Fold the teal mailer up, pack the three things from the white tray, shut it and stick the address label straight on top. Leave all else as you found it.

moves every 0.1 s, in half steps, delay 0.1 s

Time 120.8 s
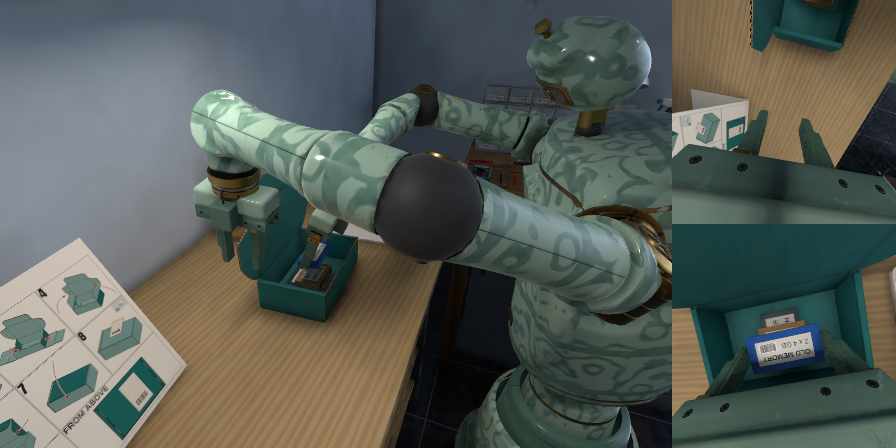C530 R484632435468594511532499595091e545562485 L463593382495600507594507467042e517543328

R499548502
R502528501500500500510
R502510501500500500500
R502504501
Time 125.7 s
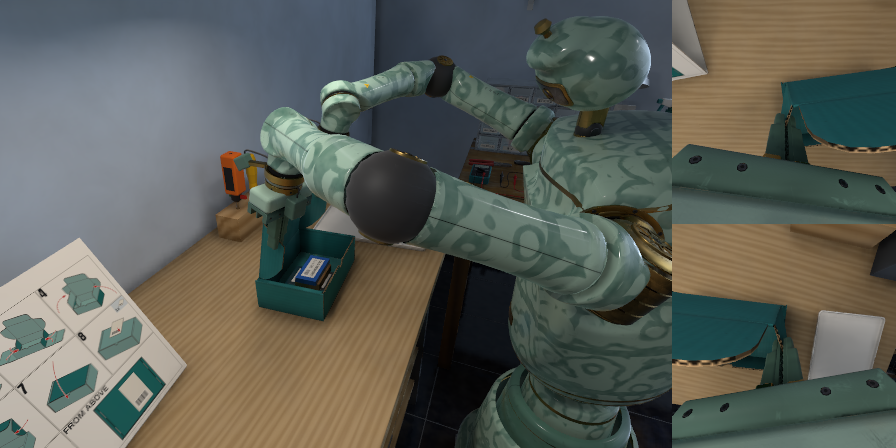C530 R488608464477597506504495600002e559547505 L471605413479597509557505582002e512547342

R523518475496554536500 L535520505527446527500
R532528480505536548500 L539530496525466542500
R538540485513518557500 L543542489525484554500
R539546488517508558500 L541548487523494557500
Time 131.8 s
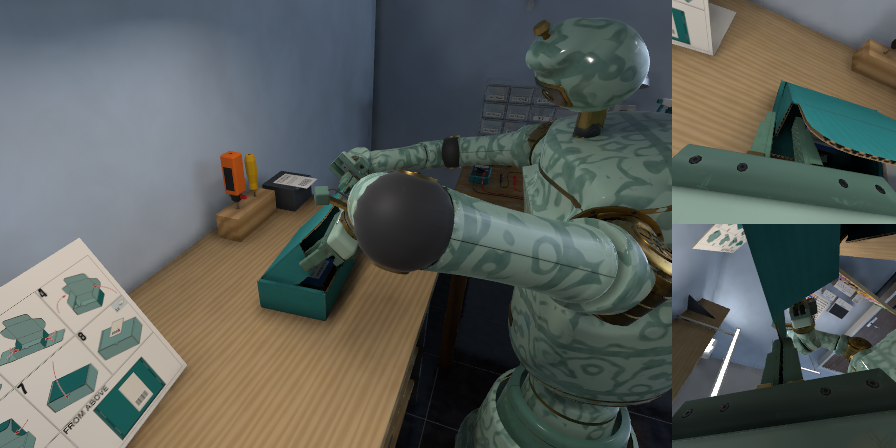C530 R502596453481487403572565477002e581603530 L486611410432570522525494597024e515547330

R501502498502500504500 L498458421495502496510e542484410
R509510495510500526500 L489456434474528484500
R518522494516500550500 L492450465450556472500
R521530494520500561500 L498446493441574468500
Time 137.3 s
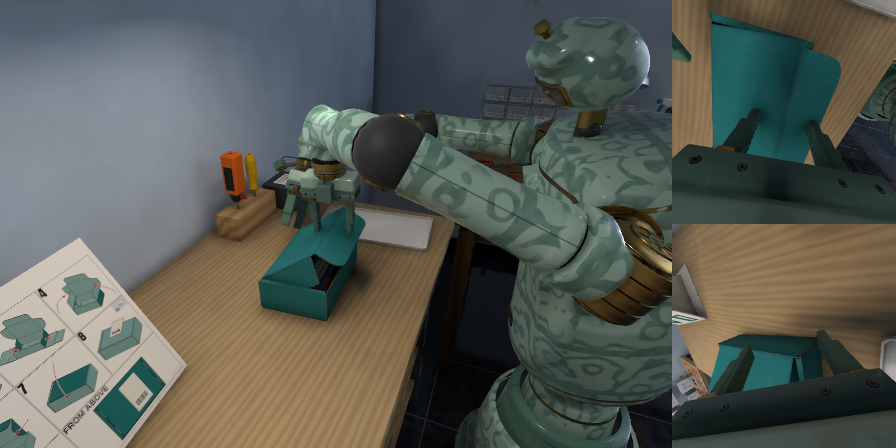C530 R468632462475586456522549584084e552579505 L498612437505600499595495470062e515545369

R490536461521500499500 L503502500500500503500
R507528472510500500500 L503502500500500503500
R511518483 L503500500500500503500
R506508492
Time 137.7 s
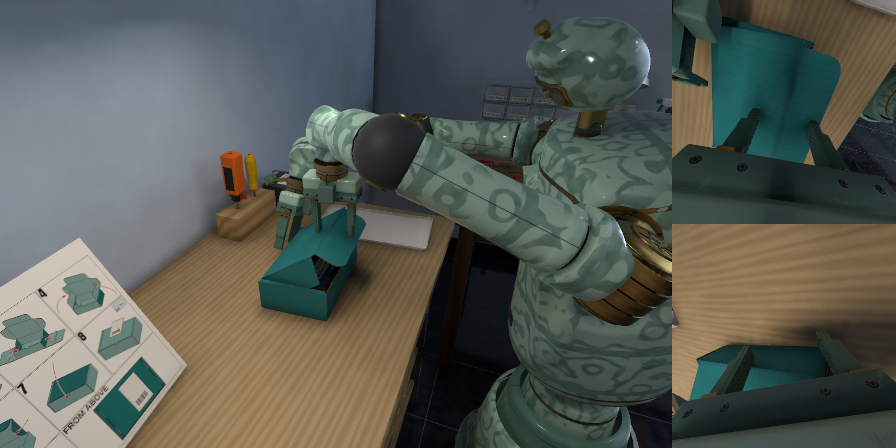C530 R467638456476590465522540589084e549579500 L498613437503600499595497470062e515545368

R503502497
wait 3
L502500501
R502498501
hold
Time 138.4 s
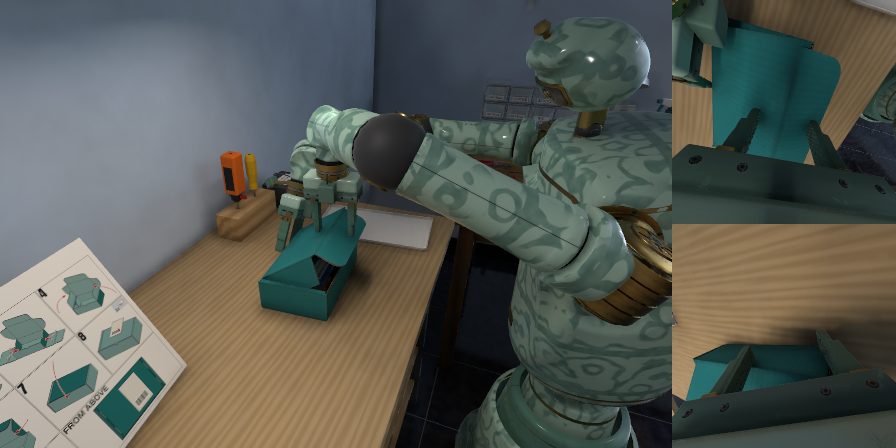C530 R468638456476590465522540589084e549580500 L498613437503600499595497470062e515545368

L503500500
hold
hold
R505500497500502500500 L504506498504500514500
R508500496 L507510495508502525495
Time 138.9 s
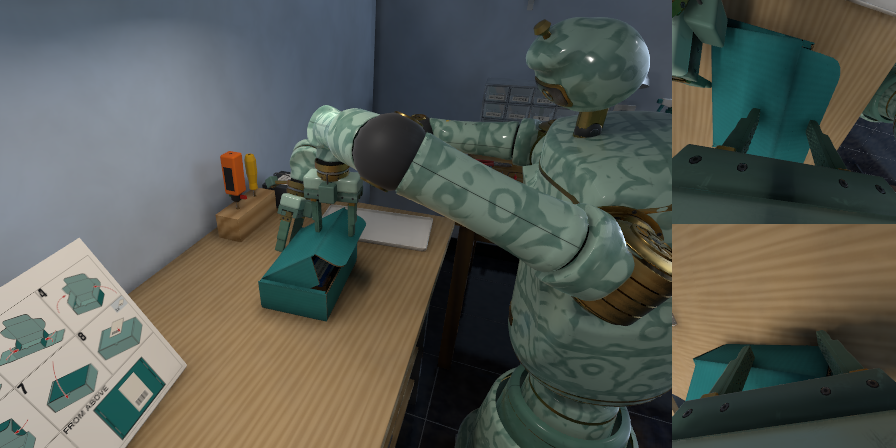C530 R468638456476590465522541589084e549580500 L498613437502600499595498470062e515545368

R507500498 L505508494510502529500
R504500498 L501508498510502529497
L496508502510502529500
L495504503510500526495e508484496
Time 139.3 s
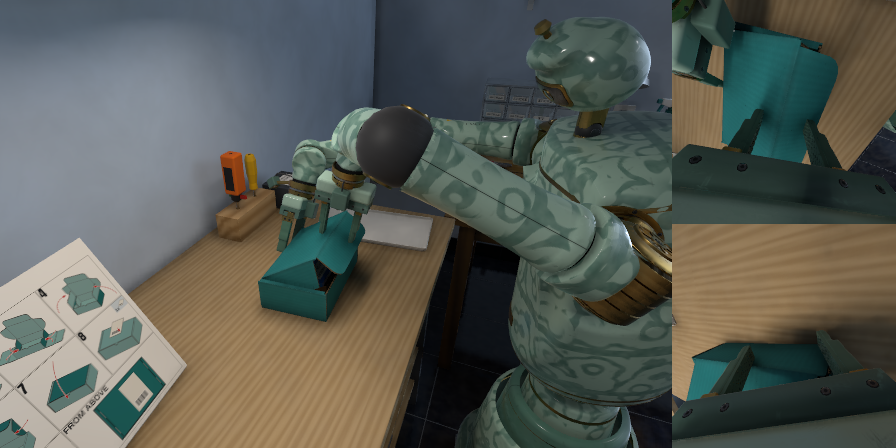C530 R469638456475590465523540589084e550580501 L499615436478597507592523469054e515541363

L493502502508500525500
L489502504508500525494
L487504503508500525500
L489506504507500526493
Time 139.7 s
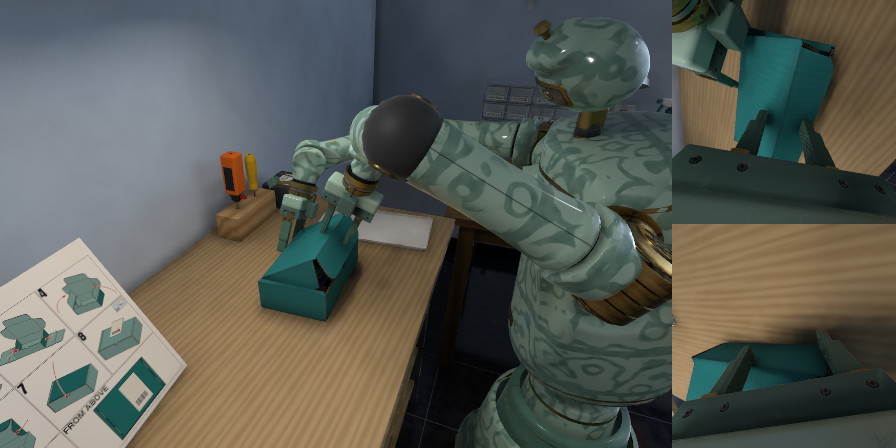C530 R469638456475590465523540589084e550580501 L497616437464592512588539471044e517538362

L493510502507500526500
L500516500507500523497
L501520498506500521500
L505522497506500518500
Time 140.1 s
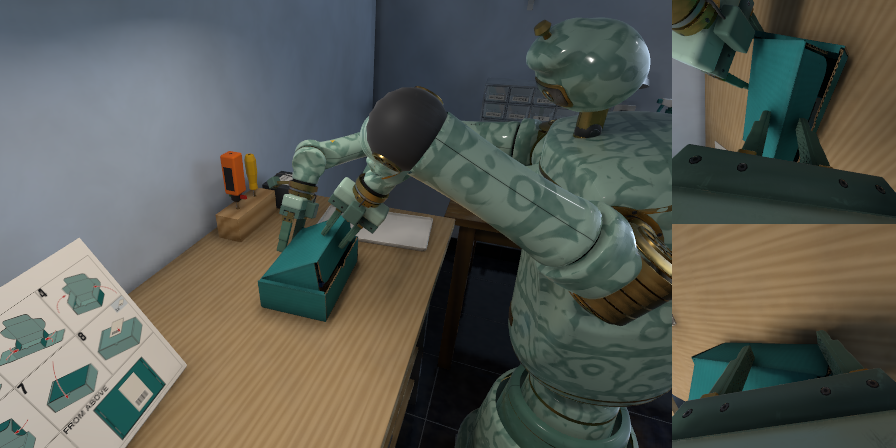C530 R469638456475590465523540589084e550580501 L497618437448584517579555474035e518537364

L507524498504500511500
L509522495500500503508
L515518494494500485500
L522516492488498467519
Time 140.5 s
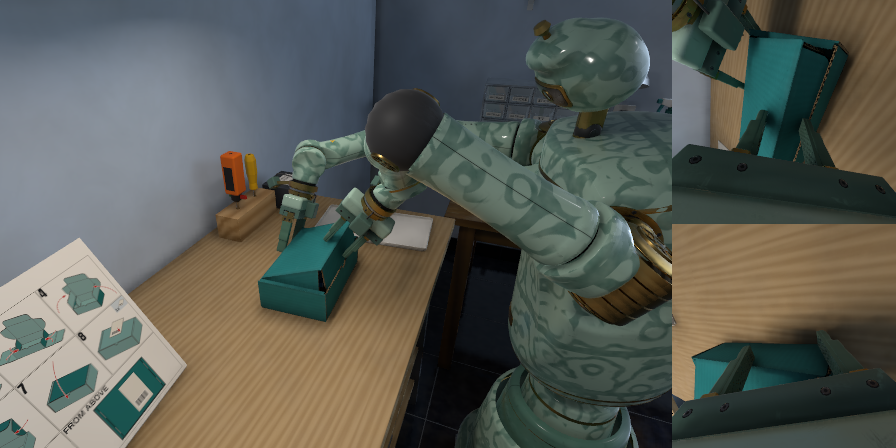C530 R469639456475590465523541588084e550580501 L499623436446582518578557474043e518538366

L523516491484500456500
L518514494485500455500
L514518496487500459500
L511520496489500466500
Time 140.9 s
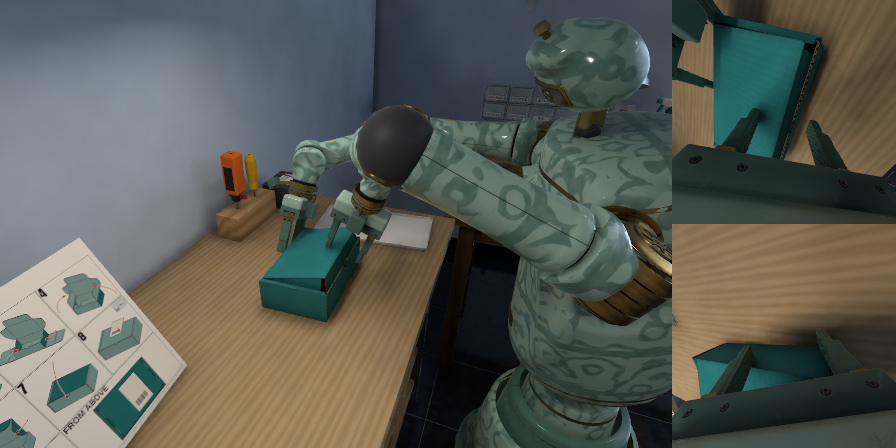C530 R469639455475590465523540588084e550580501 L502625435470595510590532470062e515542364

L507524498492500475500
L504524498494500482500
L503516500
L501506498498500496500
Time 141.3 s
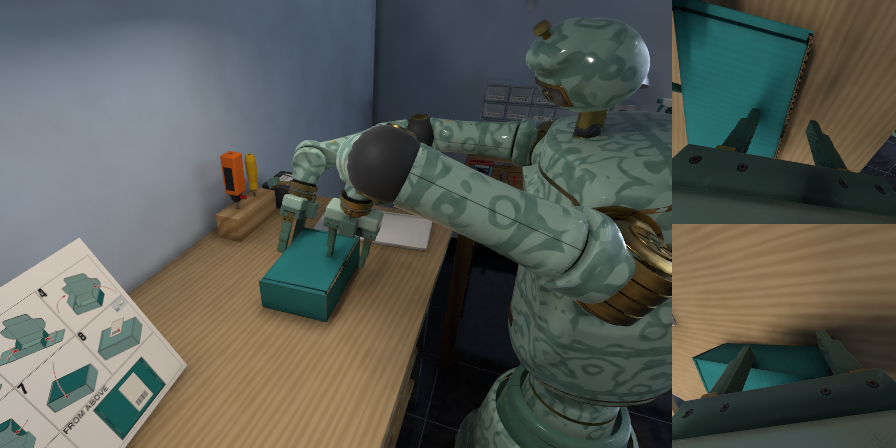C530 R469639456475590465523540588084e550580501 L504630435486599505594514469062e513547365

hold
hold
R495462506 L501482498
R490426518500502500500 L501464498
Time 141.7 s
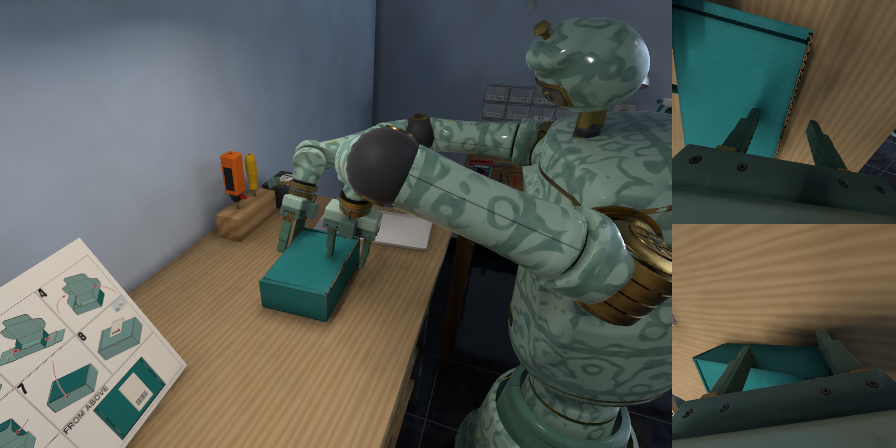C530 R469638456476590465523540588084e550580501 L504630435487599504594513469062e512548365

R498418540499504504500 L498454499
R509436564497506510460 L496458499503500500500
R521456600493508518460 L485462496504500498500
R533468627491512524464 L476466488507500495460
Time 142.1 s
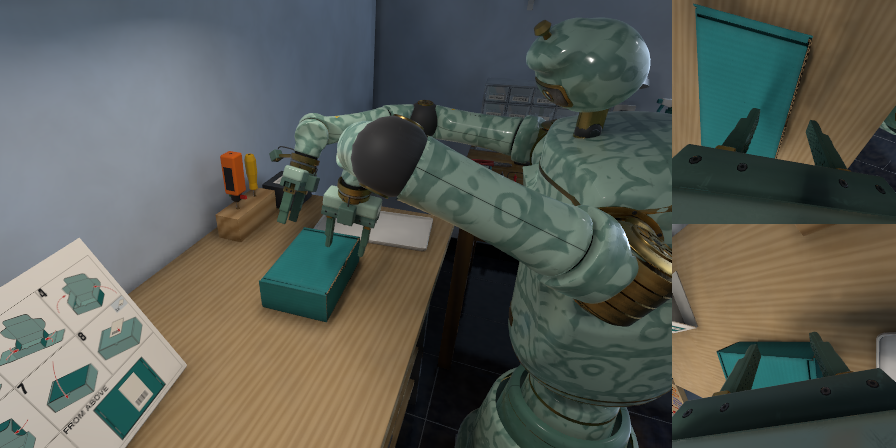C530 R468623466469588465524543587050e553573507 L503621434487599506594514469062e514544363

R541478642491514526500e599510609 L464472484512500492460
R543480644491514526500e605514593 L454476480515500491460
R543482644490514525500 L446480474516500490478
R543482646490514525500 L442482473517500488500
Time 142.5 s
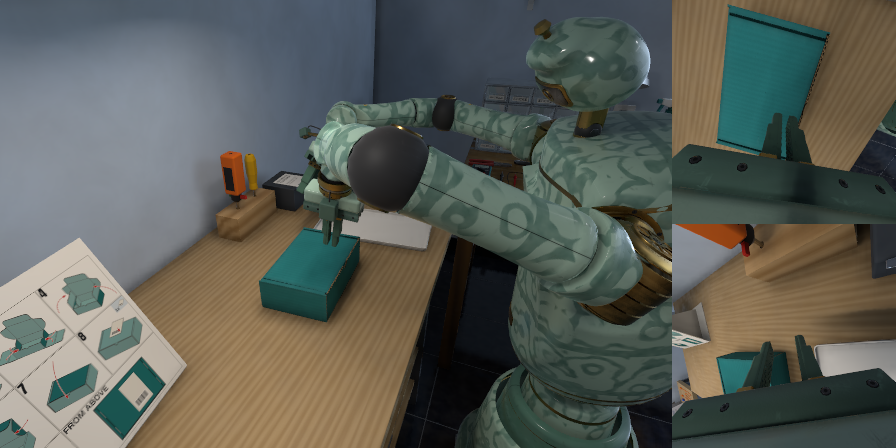C530 R477618500447577463523554581030e578576533 L493615430494599516595510470000e512546352

R543482646491514526500 L442482473519502487500
R543482646490514528500 L442482473519502487500
R543482646490514528500 L440484472517500488500
R539482635491512526500 L445484476516500490500
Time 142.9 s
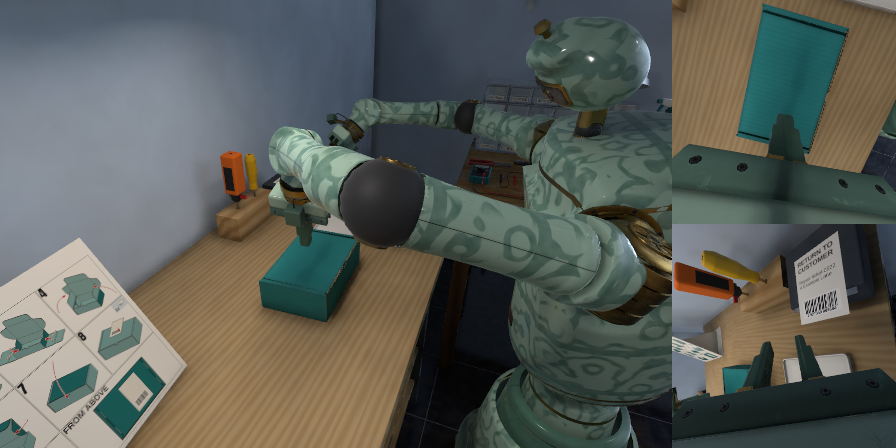C530 R486614531430562465519564574030e597581541 L480611425504596529595505470000e510552344

R526488586495508516500 L467490483511500493500
R510496532 L488496493
hold
L500498500500500500500
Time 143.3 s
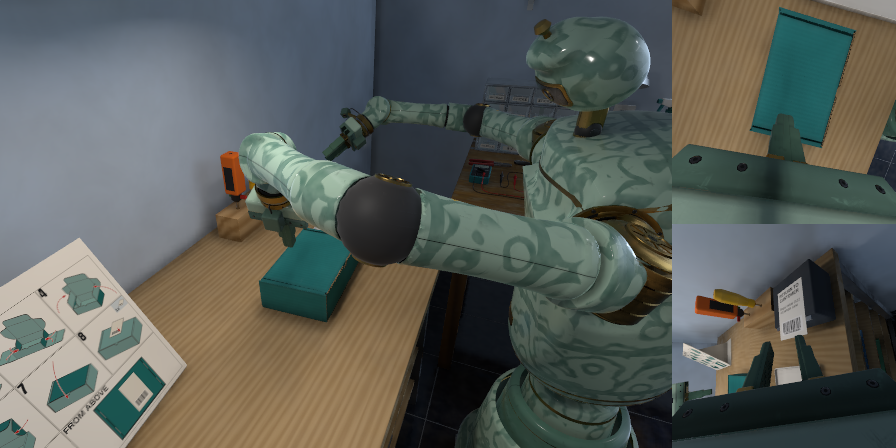C530 R489613542424556466517568572030e601583542 L476610423507594534595504470000e510554342

hold
R501498498
hold
hold
R501520496460516498500
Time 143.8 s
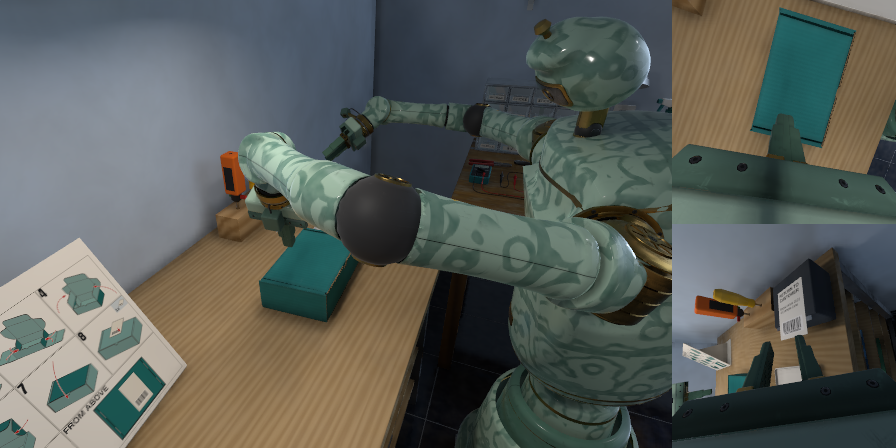C530 R489613542425556466517567572030e601583542 L476610423507594534595503470000e509554342

R502542494419534498500
R504556495399542497500
R499552494403540498500
R486544489426530499500
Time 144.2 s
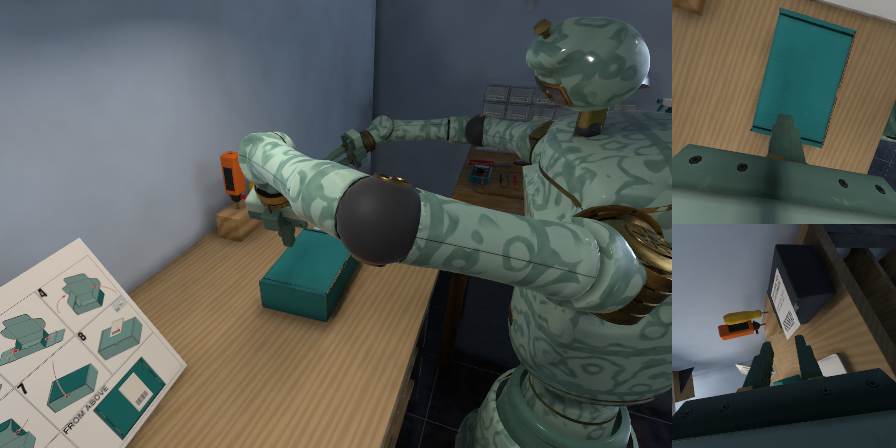C530 R489623541415533458531594511030e604594541 L476610423507594534595503470000e509554342

R470538483452520499500 L501500498
R458528479476510501500e464526484
R458520479
R470508486
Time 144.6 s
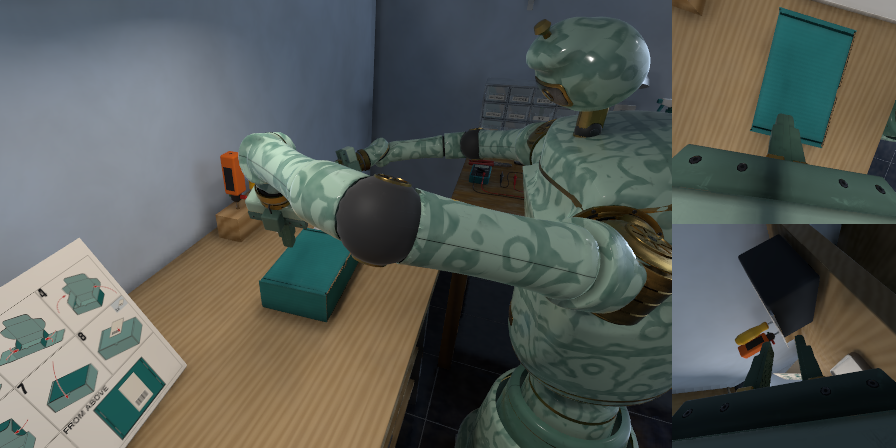C530 R481629537412524460532594487030e598600538 L476610423507594534595503470000e509554342

R484504492500500500470
R494498498
R500494497
R503502500
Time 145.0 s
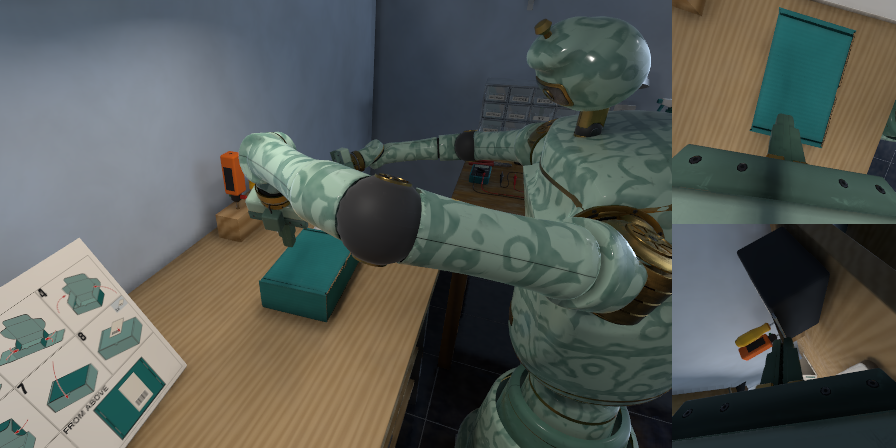C530 R479627536411523460530594487000e596601537 L476610423507594534595504470000e509554343

R503506500501500496500
hold
hold
hold
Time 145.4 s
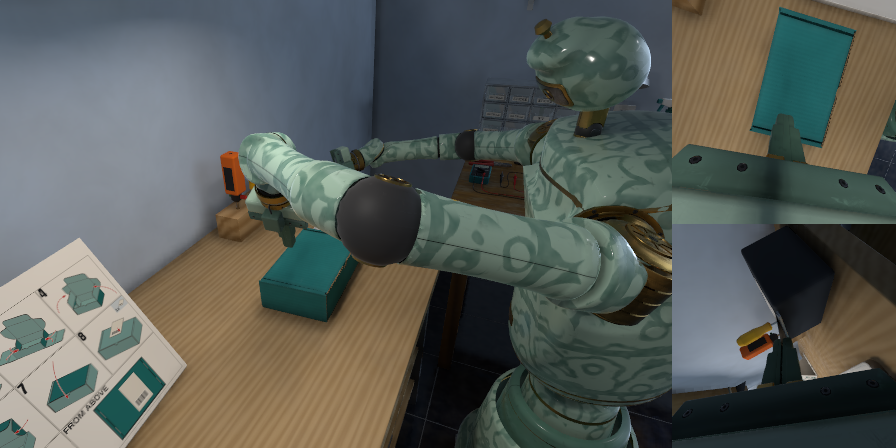C530 R479627536411523460530594487000e596600537 L476610423507594534595503470000e509554342

R508478496498500490500
R514446493494500485500
R529416487491500477500
R541410482487500466500
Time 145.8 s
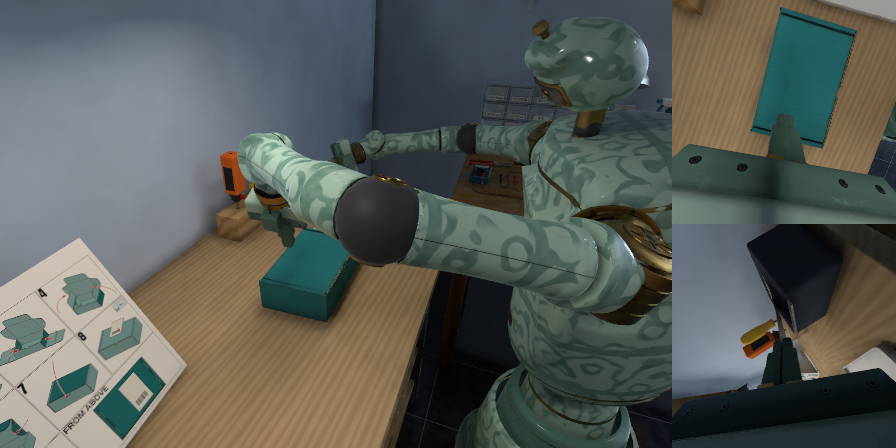C530 R480620535413528460537592484000e598596539 L475610423507594534595503470000e509554342

R557414474480498455500
R571420467476498447500
R575438450477498445500
R565456427479498449500
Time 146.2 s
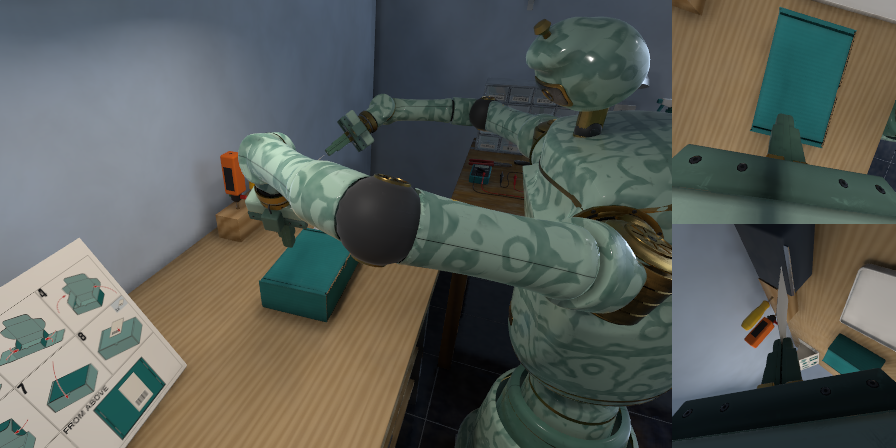C530 R493603529425548454564572473000e605579543 L476610423507594534595503470000e509554342

R529480395487496466500
R493496370495496483500
R471504355498494493500e452484489
R468504355e439480483
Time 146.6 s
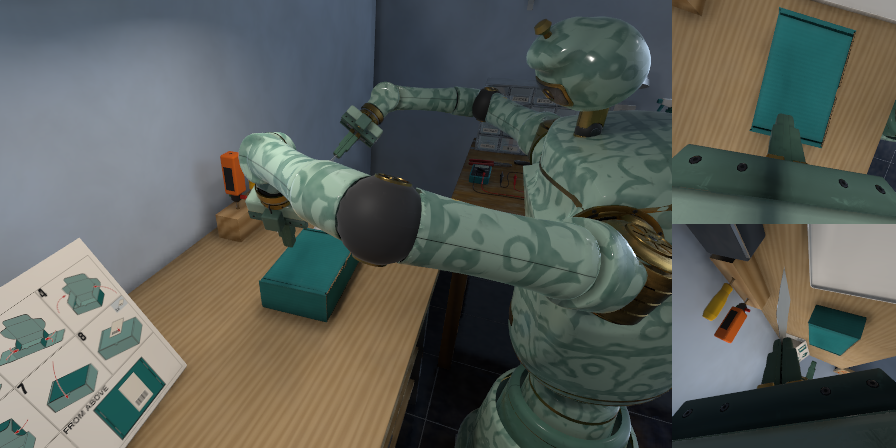C530 R496600503438559449578555469000e602571542 L476610423507594534595503470000e509554342

R468504355498496499500
R468504353500496500500
R468504353500494500500
R467504354498496499500
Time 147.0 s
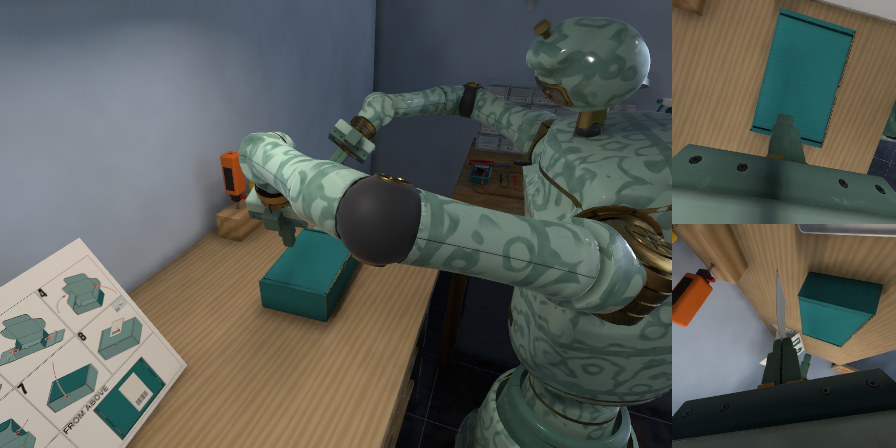C530 R490601476440560447579554471000e591568539 L476610423507594534595503470000e509554342

R467504354498496499500
R471504362498496499500e414472435
R483502414
R495498468
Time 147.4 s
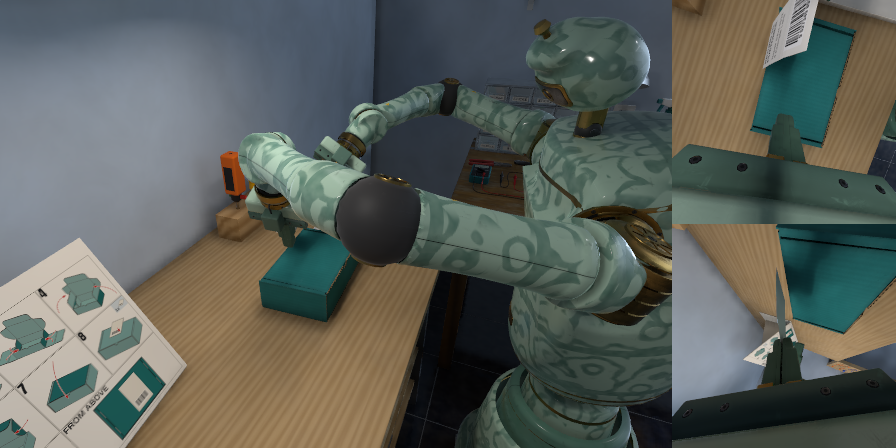C530 R484602447442560445581553473000e572563527 L476610423507594534595503470000e509554342

R500498500
hold
R501502498
R507512495502502501500 L502498504500502500500
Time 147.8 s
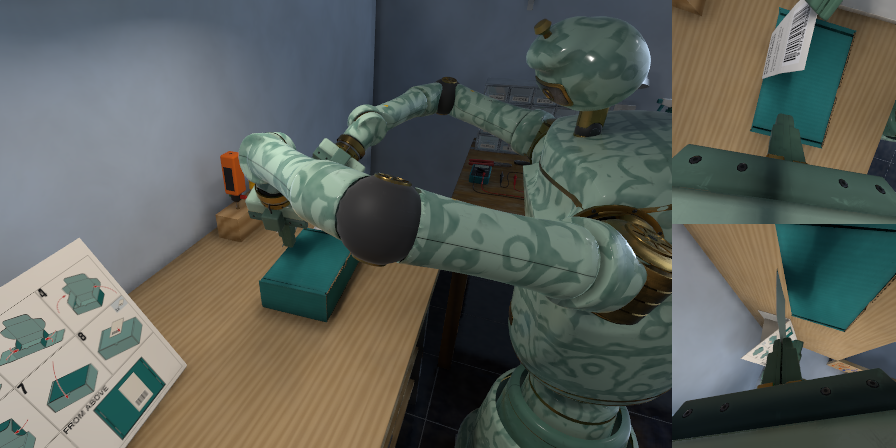C530 R483602446442560445581553473000e570562525 L476610423507594534595503470000e509554343

R515524494503506500500 L502500510500504500500
R522526492 L502500510500504500500
R527524489
R531526487 L500498503
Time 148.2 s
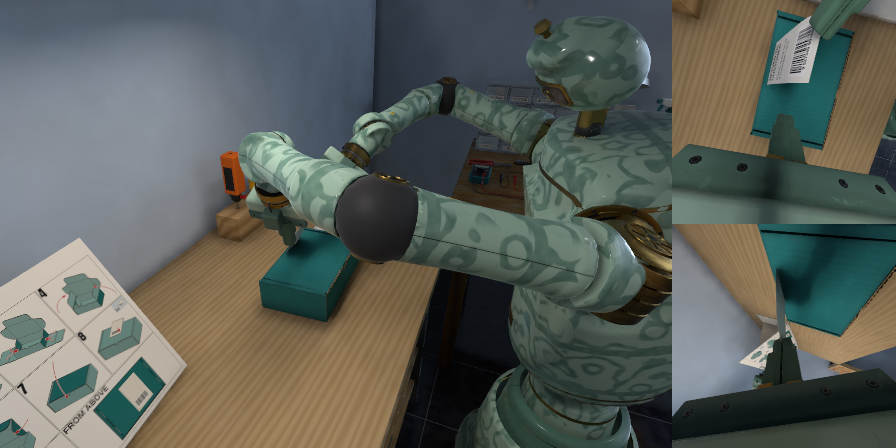C530 R486607445441560447580553471000e570562525 L476610424508594533595503468000e509554344

R533530488 L502502507
R532536490 L502510523
R529538490e504540511 L504518539
R523536491e502550510 L507528558e495512553
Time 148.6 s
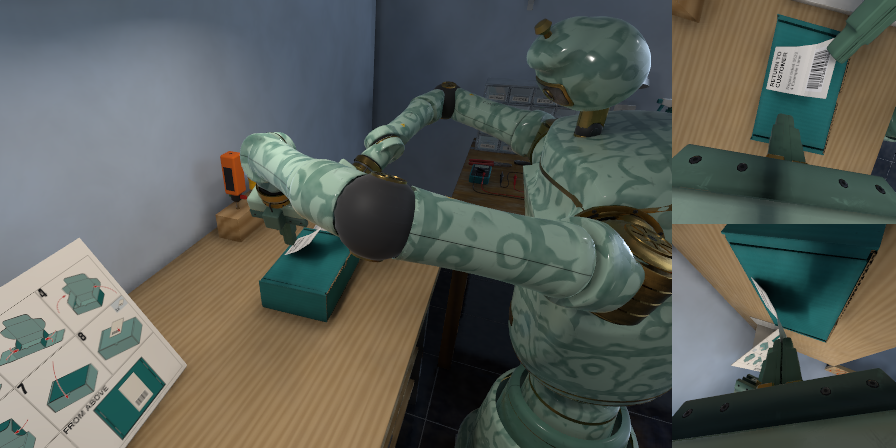C530 R494615442441561447580553472000e571568527 L476612429508594534595503468000e509555348

R518532494e502548507 L511536566
R514528496e503540505 L513538570
R511526496e503534503 L514544565
R505518497e502526501 L512542551
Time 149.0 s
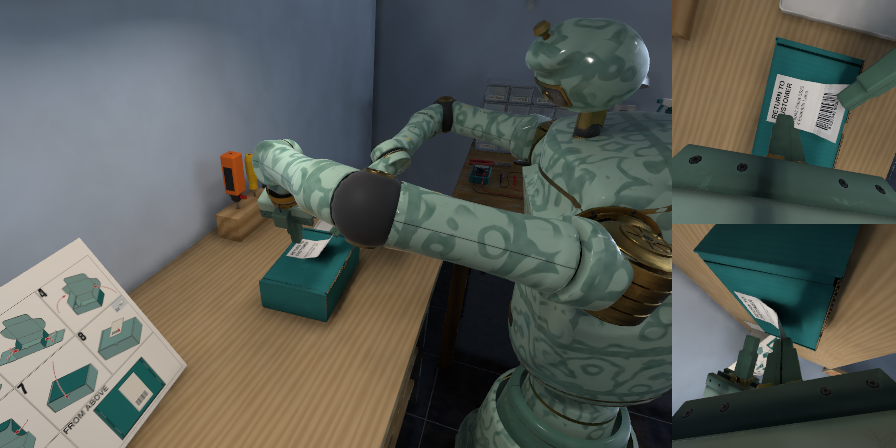C530 R497620441441560447580553471000e572575528 L478619441509594533595503468000e508558358

R504512498e502520501 L509538536
Re502512501 L505530519
R500500500500500500515 L502520510
L503512503
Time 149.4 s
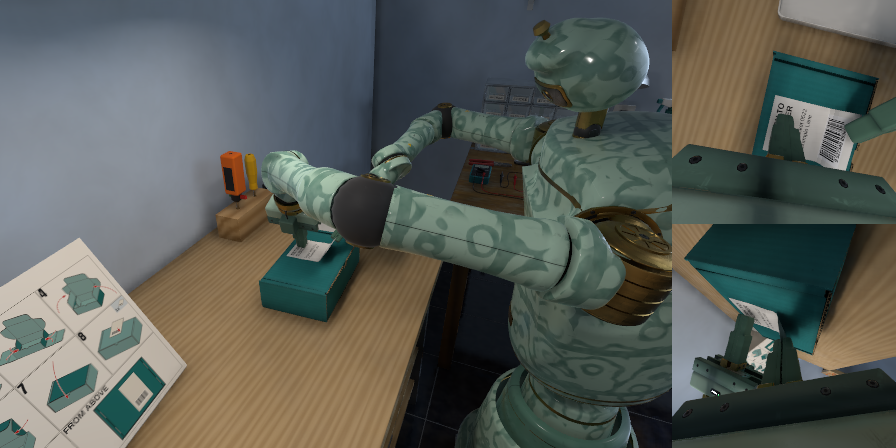C530 R497623441441560447580553471000e572580529 L479627448509594533595503468000e508564366

R501498498
L503506500500502500500
R503496500
R514480496e506506505
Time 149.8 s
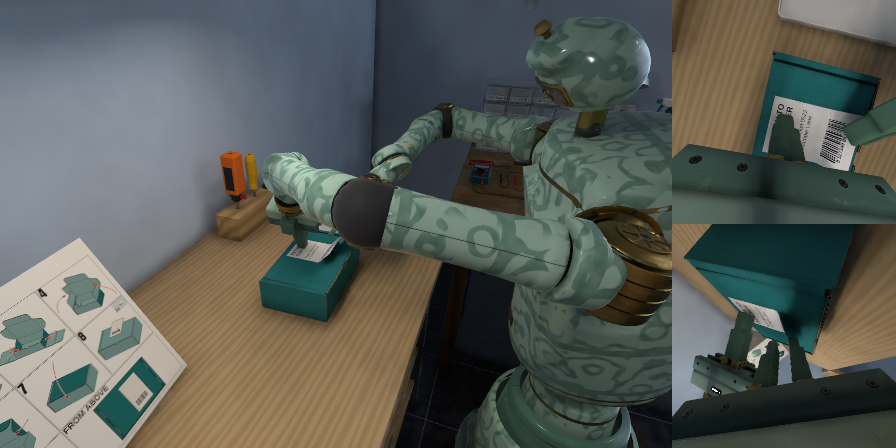C530 R497622441441560447580553471015e572580529 L480627448508594534594504467000e508564366

R519466492500500500485e507512504
R488480498498500496500e494512495
R452506508497500495500e480508484
R440530513497500495500
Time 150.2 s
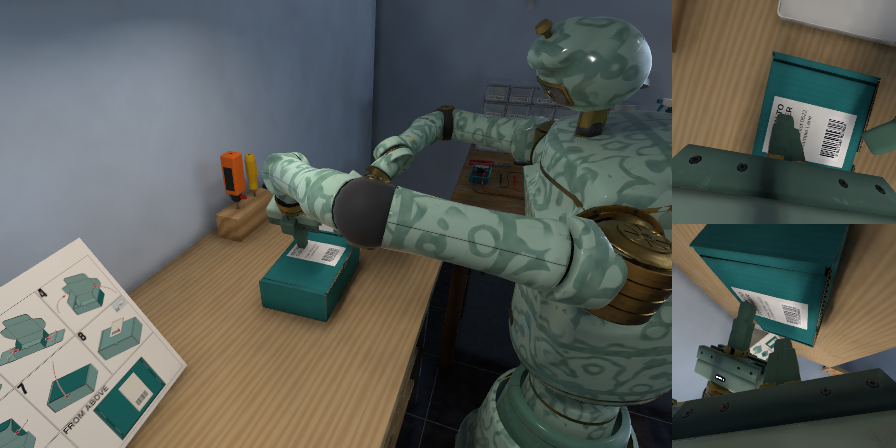C530 R495619441442561446581551471000e571582528 L480627448508594534594504467000e508564366

R449540515
R470544512
R485538506
R496524502
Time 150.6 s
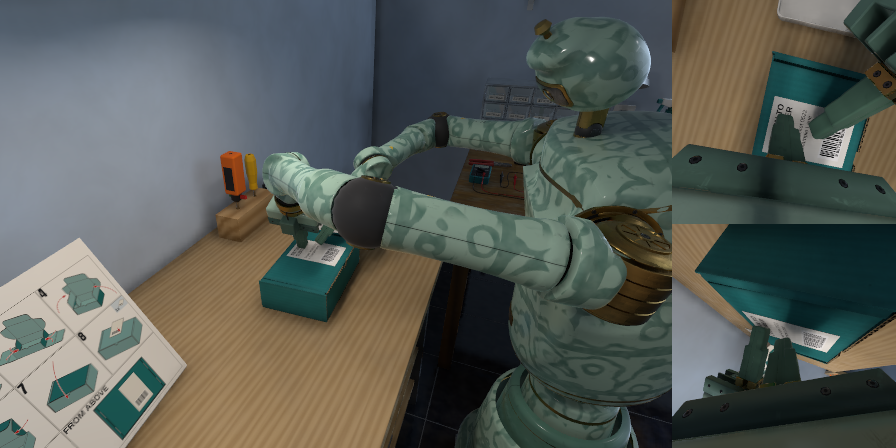C530 R488627443443562445582550471000e569585525 L480627448508594534594503467000e508564366

R499508502
R502504501500500500500
hold
R503504500
R513504497
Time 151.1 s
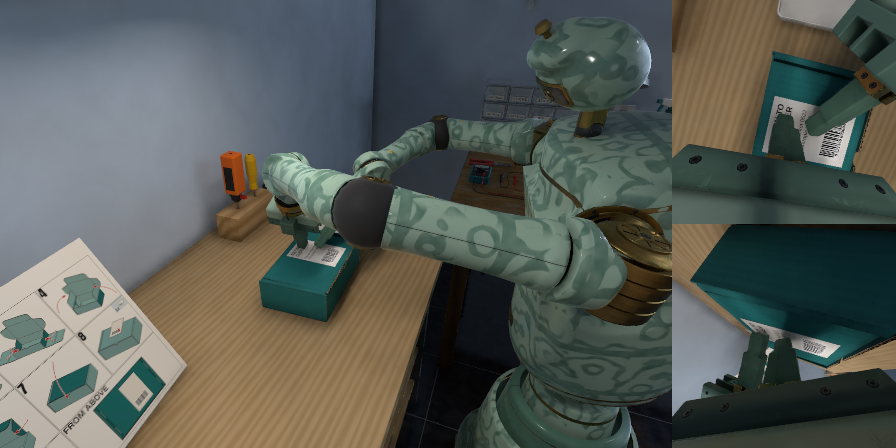C530 R487628443442561445581550471000e569587525 L480627448508594534594504467000e508564366

R526504490 L503508500
R541506485
R549506481
R548506482 L499508502
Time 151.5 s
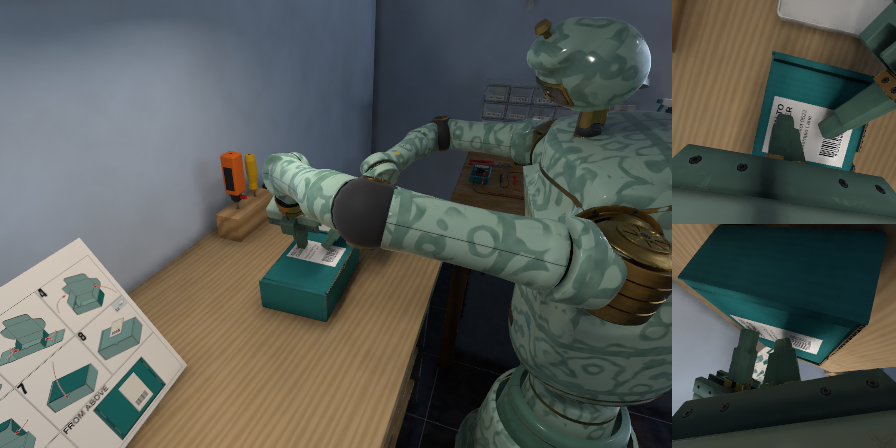C530 R492628441442560446581551470000e570588526 L480627448508594534594504467000e508564366

R542508483e512520504 L496506502
R527508489e507516504 L489506504
Re503510500 L482504506
L485504506
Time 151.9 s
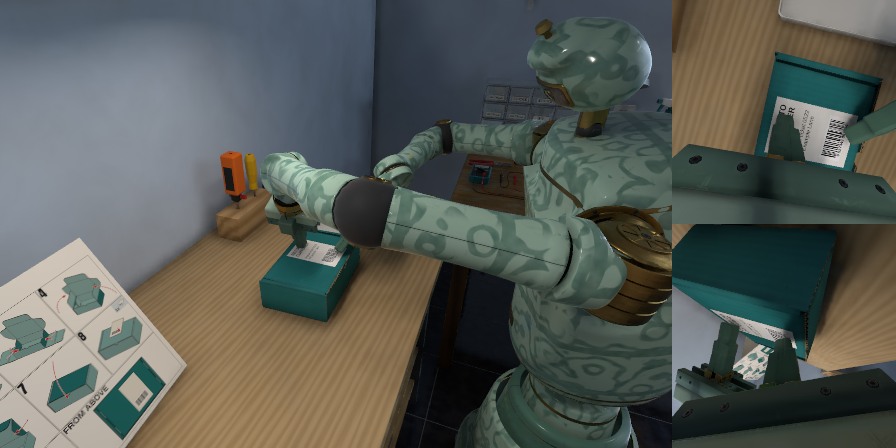C530 R499628439442560446581551470000e573591528 L479627449509594533594503467000e508565367

hold
R504506498
hold
R504502498 L498498499
R511474499 L499472492
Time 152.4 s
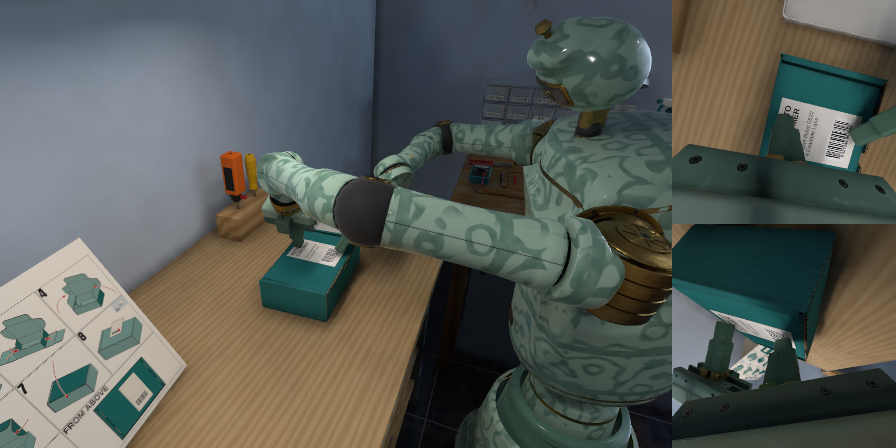C530 R499628439442560445581551470000e573591528 L477627449509594533594503467000e508565369

R522442502501500498540 L505438478500500500540
R538418510500500500540e519450521 L517414444500500500540
R554418516500498500540e531448525 L528414412500500500540
R560418521500500500530e543450530 L530416393500500500540
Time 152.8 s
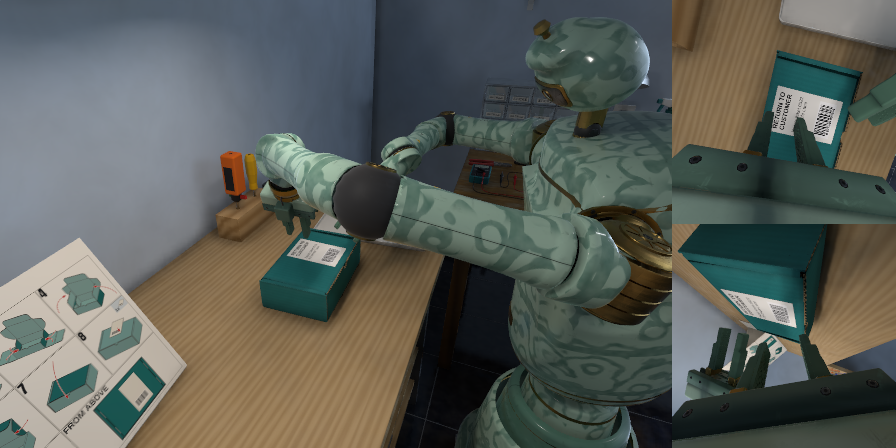C530 R504616441442561446581550470055e575586530 L479615441508594533594503467040e508558362

R559422520 L531422396500500500530
R538450513 L522450432
L509482474500500497500
R500500500500498497500
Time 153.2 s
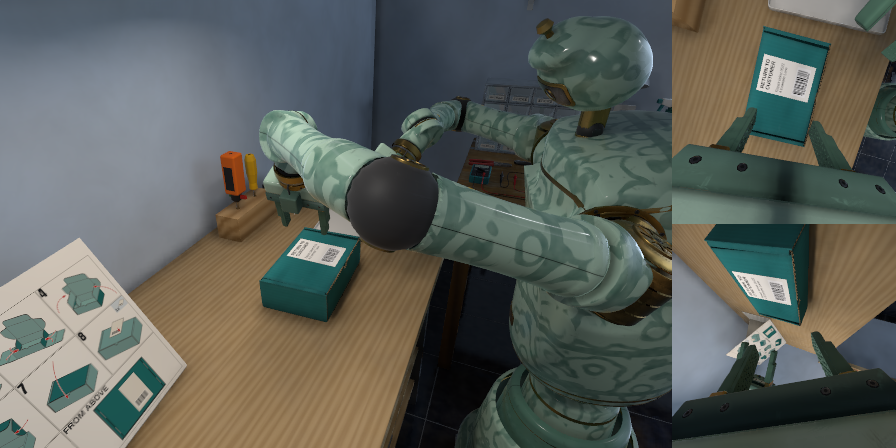C530 R514603444442561446581551470070e583577536 L484602424507594534594505467070e512548341

L499502502
hold
hold
hold
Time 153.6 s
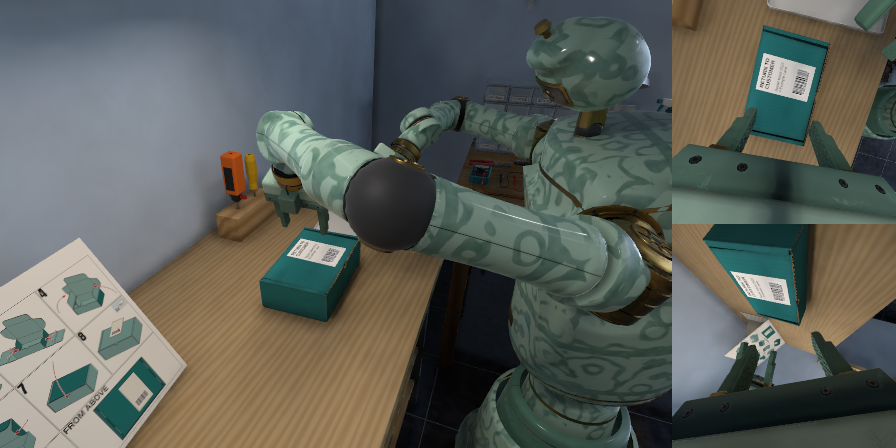C530 R514604444443561445582550471070e583577535 L484602424508594534594504467070e512548341

hold
R502500501
hold
hold
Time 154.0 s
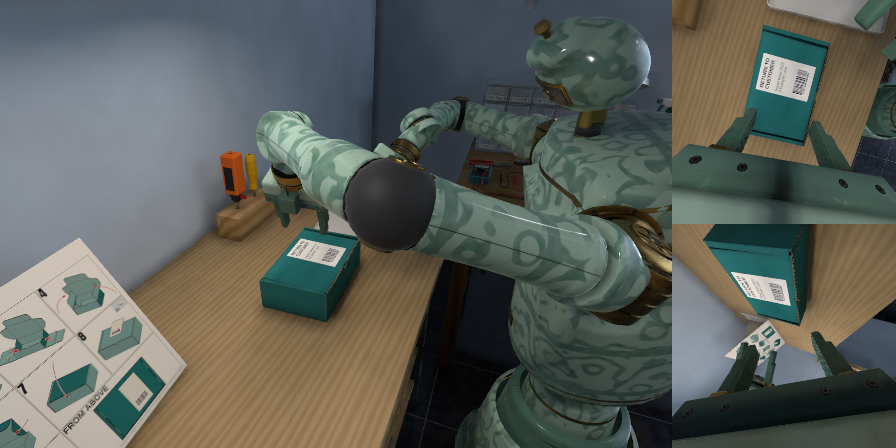C530 R514604444443561445582550471070e583577536 L484602424508594534594503467070e512548341

hold
hold
hold
hold
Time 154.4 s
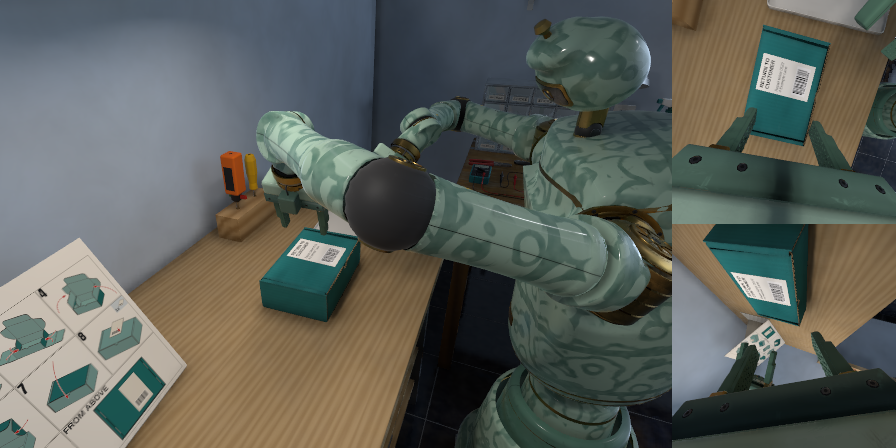C530 R514604444443561445582550471070e583577536 L484602424508594534594503467070e512548341

hold
hold
hold
hold
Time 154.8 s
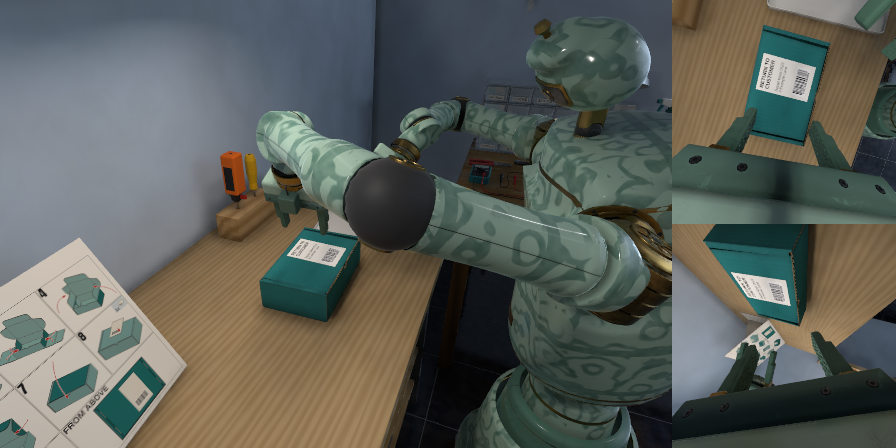C530 R514604444443561445582550471070e583577536 L484602424508594534594503467070e512548341

done
